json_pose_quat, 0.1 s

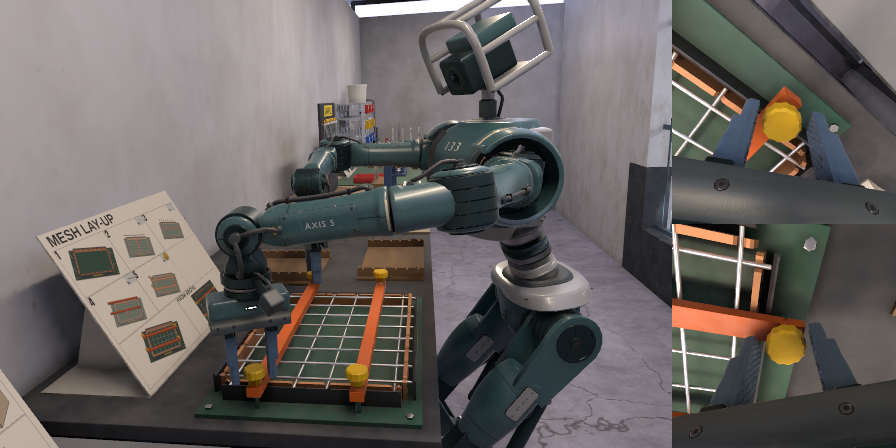R 429 37 62, 0 0 -100, 22 -98 0, 43. L 517 472 62, 1 0 -100, 96 28 0, 43. Base. Camera 411 1190 436, -3 -97 -22, -100 4 -5
{"right": {"position": [0.429, 0.037, 0.062], "rotation": [0.001, 0.994, 0.110, -0.002], "gripper": 0.043}, "left": {"position": [0.517, 0.472, 0.062], "rotation": [0.004, 0.601, 0.800, 0.000], "gripper": 0.043}, "base": [0.000, 0.000, 0.000]}

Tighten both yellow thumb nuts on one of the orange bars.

{"right": {"rotation": [0.001, 0.939, 0.343, -0.002]}, "left": {"rotation": [0.004, 0.397, 0.918, 0.001]}}
